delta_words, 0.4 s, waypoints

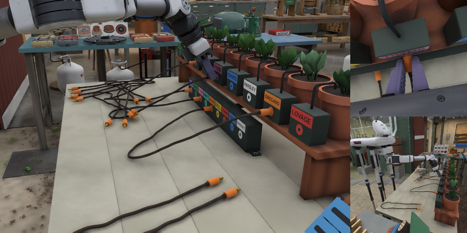R 108 245 990, 48 87 13, 25 1 -97, 12. Base. Camera 388, 0 36 93, 100 0 0

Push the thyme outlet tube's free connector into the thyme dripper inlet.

R right 9 away 2 tipright 1 close 12
